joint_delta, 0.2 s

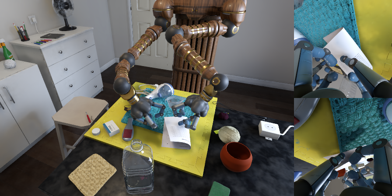R joints 20 66 -62 60 88 -89 -96, 820 -13 811, -14 56 -82, -59 62 53, 17, tips 0 -3 181, 34 0 132, 0 34 132, -34 0 132. L joints -45 94 107 100 -60 -90 -121, 771 108 825, 28 -50 -82, -39 72 -57, 15, tips 0 0 178, 34 0 132, 0 -34 132, -34 0 132. Torso joints 185. Camera 1476 240 1468, -75 -34 -57, -40 92 -3

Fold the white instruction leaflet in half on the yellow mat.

R505512505495507486496498t500503498i500500500m500500500r500500500 L498500518498505518495501t500501500i500500501m500500500r500500500 T497
